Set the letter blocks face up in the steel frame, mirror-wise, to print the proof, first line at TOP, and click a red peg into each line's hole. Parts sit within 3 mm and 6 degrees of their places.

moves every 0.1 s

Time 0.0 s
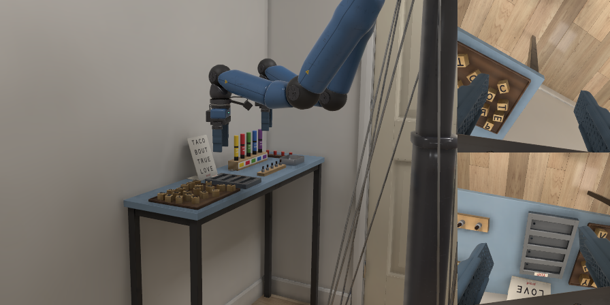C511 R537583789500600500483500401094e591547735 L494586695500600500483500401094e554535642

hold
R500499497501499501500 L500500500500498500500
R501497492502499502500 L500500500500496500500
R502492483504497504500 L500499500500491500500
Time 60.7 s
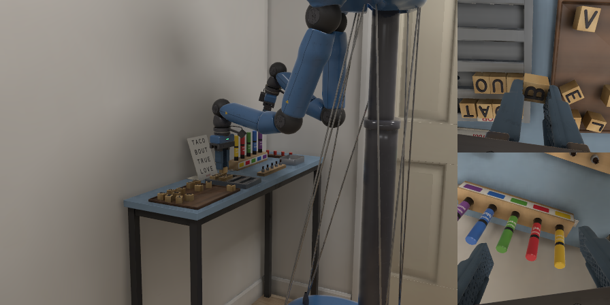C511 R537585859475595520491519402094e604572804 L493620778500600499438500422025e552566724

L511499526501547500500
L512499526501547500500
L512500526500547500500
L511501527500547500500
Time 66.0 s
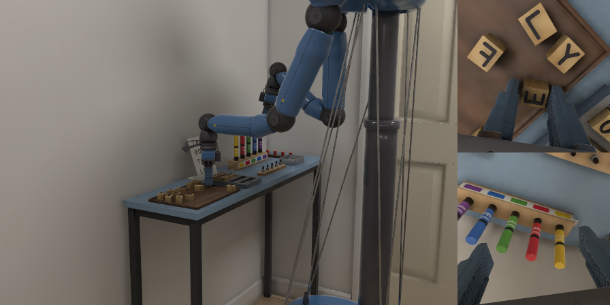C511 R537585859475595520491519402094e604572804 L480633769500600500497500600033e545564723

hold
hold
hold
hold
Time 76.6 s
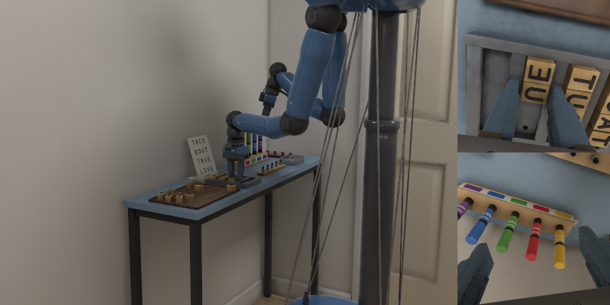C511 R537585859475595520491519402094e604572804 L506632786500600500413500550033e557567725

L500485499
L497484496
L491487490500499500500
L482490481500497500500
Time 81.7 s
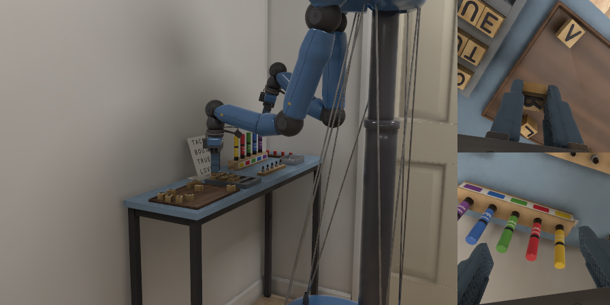C511 R537585859475595520491519402094e604572804 L489620768500600500500500400025e552567719

L533500536500453500500
L533500536501453500500
L532501535501452500500
L529503532501457499500
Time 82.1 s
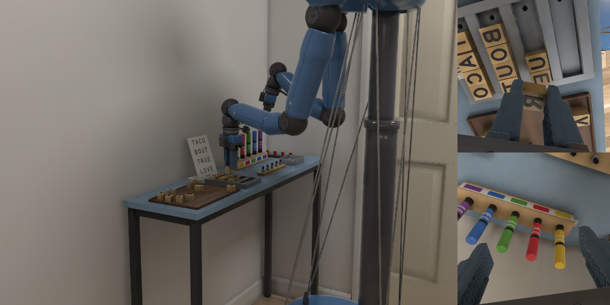C511 R537585859475595520491519402094e604572804 L501620782499600500558500419025e556567723

L524505527501464499500
L517508519500474500500
L510510511500484500500
L505507506501492500500
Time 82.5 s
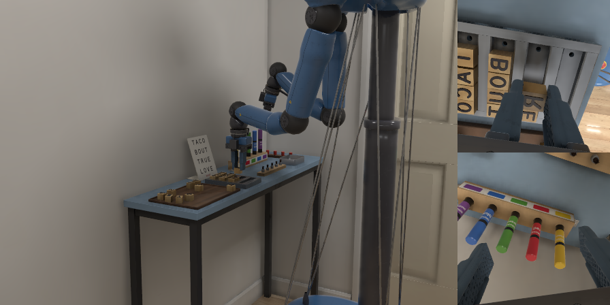C511 R537585859475595520491519402094e604572804 L510624791500600500586500450025e557566727

hold
hold
L500501499
L500506499
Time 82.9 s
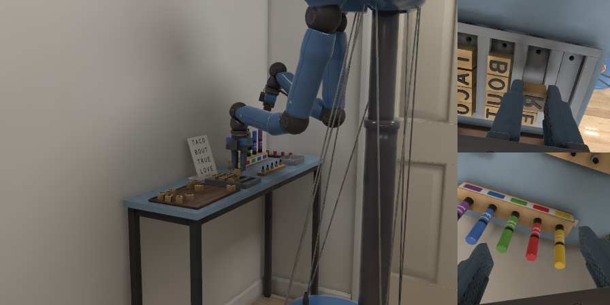C511 R537585859475595520491519402094e604572804 L510625791500600500587500450025e557566727

L499511499
L499513499
L499513499
L500511499
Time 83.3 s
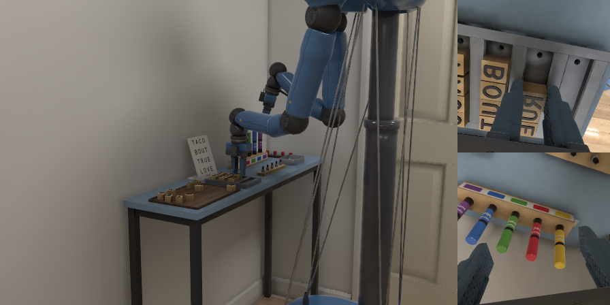C511 R537585859475595520491519402094e604572804 L509631791500600500587500450025e557566727

L499508499500500500510
L499504499500500500508
hold
hold
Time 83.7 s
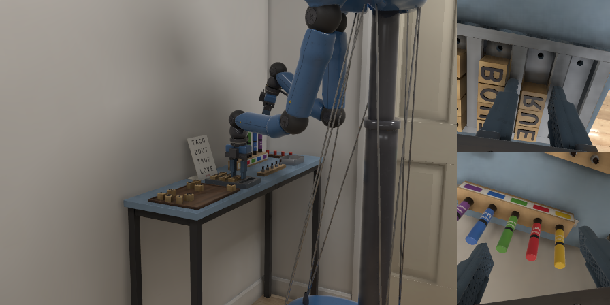C511 R537585859475595520491519402094e604572804 L509632791500600500587500450035e557566727

hold
hold
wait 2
L501492500
L500485499
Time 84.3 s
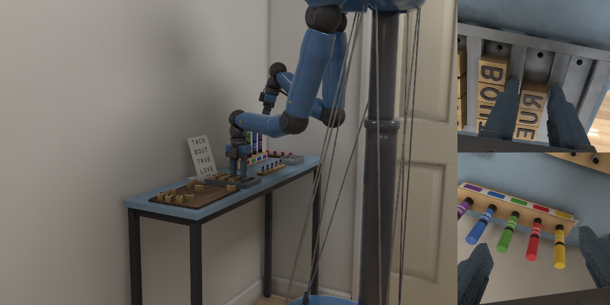C511 R537585859475595520491519402094e604572804 L509631791500600500587500450033e557566727

L497484496500502500500
L493487490500504500500
L485490480500509500500
L478492469500513500500
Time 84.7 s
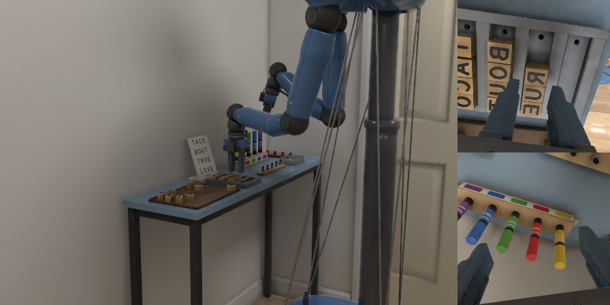C511 R537585859475595520491519402094e604572804 L507626787500600500584500446033e557567724

L471495459499517500500
L465497452499521500500
L463498449500522500500
L464500449500522500500
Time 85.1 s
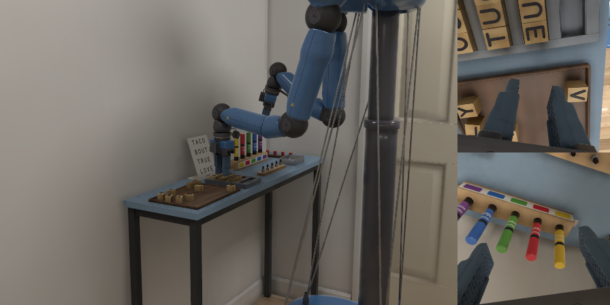C511 R537585859475595520491519402094e604572804 L492624766500600500563500423033e555568717

L463500449499522500500
L462499449499522501500
L463500449500522501500
L463501449500522500500
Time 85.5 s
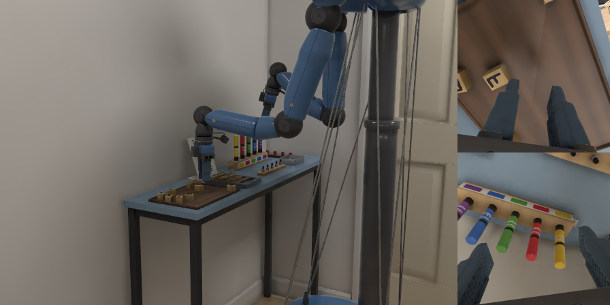C511 R537585859475595520491519402094e604572804 L476624743500600501534500406033e550567713

L462500449499522500500
L464501450499522501500
L469504458499519501500
L475506467499514501500
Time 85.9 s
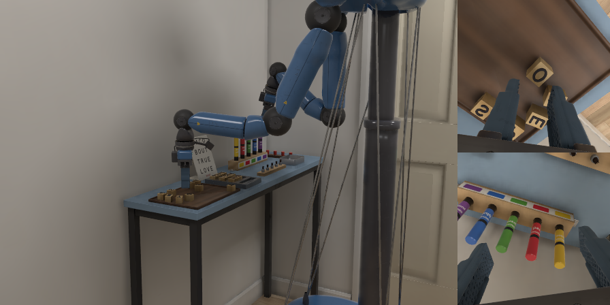C511 R537585859475595520491519402094e604572804 L461625722500600500503500400033e540564708

L484508478500509500500
L492509488500505500500
L496506496
hold
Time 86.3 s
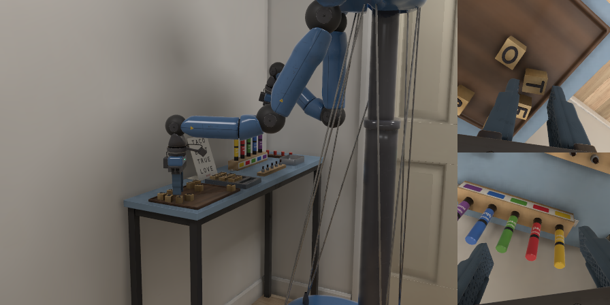C511 R537585859475595520491519402094e604572804 L456628715500600500494500400033e535562706

hold
hold
L500499500500501500500
L500500500
